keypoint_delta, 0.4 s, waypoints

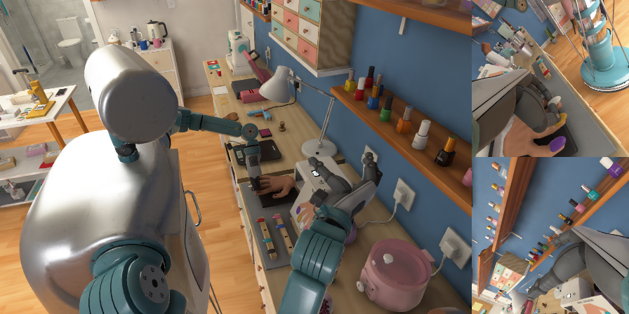R 185 380 484, -7 -14 99, 99 9 9, 96, tips 15 -12 123, 21 106 124, 4 106 125. L 2 798 881, 0 100 1, -18 -1 98, 3, tips 18 -33 107, 18 -58 108, 7 -45 64. Base. Camera 863, -5 59 81, 100 9 0

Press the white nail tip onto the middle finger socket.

L501503500500500497498500506t500496498i501504498m500500500 B500500500
